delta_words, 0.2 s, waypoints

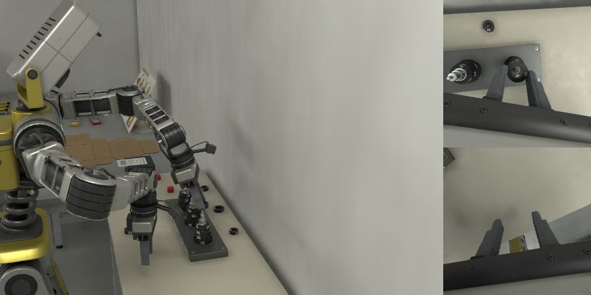R -195 742 1259, 0 100 0, -1 0 -100, 47. L -60 668 1426, 36 93 -2, -2 -1 -100, 31. Base. Camera 813, 0 33 94, 100 0 0

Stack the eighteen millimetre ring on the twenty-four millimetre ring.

R right 0 tipaway 0 L left 2 down 31 tipaway 0 close 10 B499500500
